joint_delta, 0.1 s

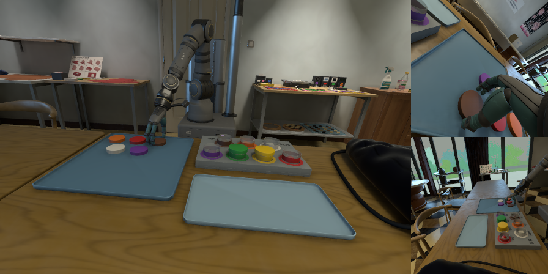R joints -48 4 -71 139 -124 -5 123, 409 -123 23, 0 -1 -100, 94 -33 0, 62, tips 13 2 105, 20 76 105, 5 77 106. Torso joints 396. Base. Camera 1076 102 299, -93 -6 -36, -9 100 4

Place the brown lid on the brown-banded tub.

R652506652504682504319492t500504500i500496500m500495500 B500500500
